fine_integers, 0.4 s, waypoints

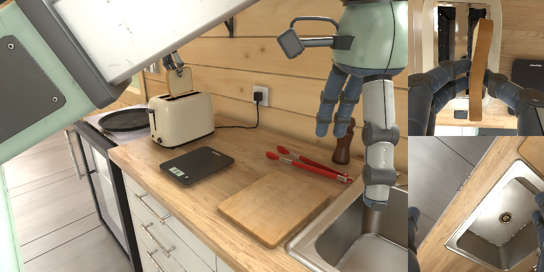R 479 -458 313, 0 0 -100, 77 64 0, 126, tips 0 -75 146, 12 74 147, -12 74 147. L 757 290 288, 29 0 -96, 0 -100 0, 6, tips 0 11 145, 12 -12 147, -12 -13 147. Camera 200 -555 451, 57 72 -40, 77 -64 -6
47928,-45832,31349,-13364,-28415,-39,12610,0,-7489,14558,1151,7364,14674,-1152,7364,14673,75680,29032,28758,-31027,-34,-4628,603,0,1065,14490,1152,-1222,14669,-1151,-1273,14669

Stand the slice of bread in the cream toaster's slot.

47934,-45843,31341,-13365,-28415,-47,12610,0,-7487,14559,1152,7361,14675,-1151,7361,14675,76251,29017,24204,-31138,-40,-4003,515,0,1001,14459,1152,-1234,14622,-1151,-1295,14624
